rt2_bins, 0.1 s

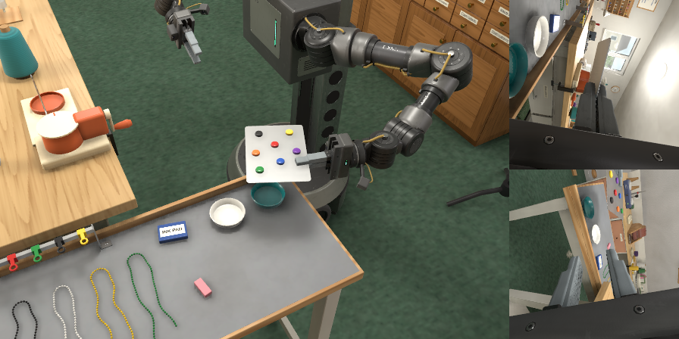R 448 177 209, -1 92 -39, 0 39 92, 30. L 370 629 143, 97 -26 0, 0 0 100, 1. Camera 831 1289 946, -32 -62 -72, -89 46 0

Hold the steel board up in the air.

0 127 131 126 136 127 128 185 134 111 131 128 127 115 255
